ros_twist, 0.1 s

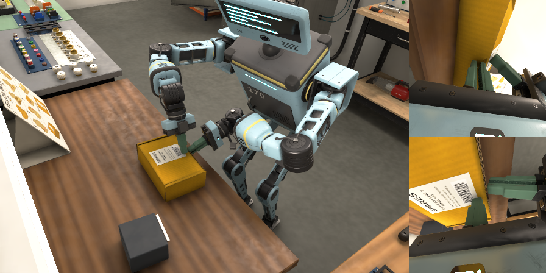R 572 -14 891, 10 41 -91, -97 24 0, 0. L 531 -16 864, 90 -23 -37, 36 -8 93, 6. Base. Camera 1175 648 1688, -57 -53 -63, -71 70 5

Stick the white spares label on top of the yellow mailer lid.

right_twist: {linear: {x: -0.044, y: -0.117, z: 0.166}, angular: {x: -0.19, y: 0.02, z: 0.03}}
right_gripper: {position: 0.014}
left_twist: {linear: {x: -0.054, y: 0.079, z: 0.125}, angular: {x: 0.09, y: 0.18, z: 0.01}}
left_gripper: {position: 0.027}
cmd_vel: {linear: {x: 0.000, y: 0.000}, angular: {z: 0.00}}
